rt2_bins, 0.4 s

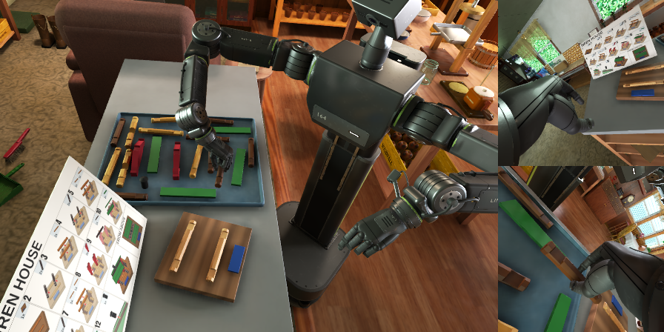R 417 -226 87, 16 12 -98, -59 81 0, 8, tips 13 25 104, 13 53 105, 6 37 55, -8 34 49, -18 33 45. L 509 220 271, 19 -21 -96, -91 32 -25, 18, tips 13 -18 104, 13 -61 105, 5 -37 62, -8 -34 56, -18 -33 50. Base. Camera 960 242 861, -57 -39 -72, -64 76 11

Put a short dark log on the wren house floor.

0 165 151 145 127 128 71 255 128 128 128 128 128 128 128 129 127 127 129 127 128 129 127 128 128 128 128 128 128 199 128 128 128 128 128 128 128 128 128 128 128 128 128 128 128 128 128 128
